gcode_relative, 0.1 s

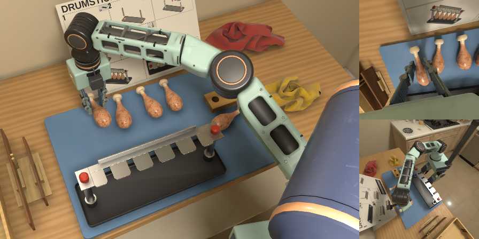R 519 454 89, 0 0 -100, 33 -94 0, 28. Base. Camera -194 403 1037, 55 -15 -82, -18 -98 6

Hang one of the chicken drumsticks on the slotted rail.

G91 G1 X-3.5 Y-0.9 Z22.1 A-0.2 B0.1 C-0.4 S25.0
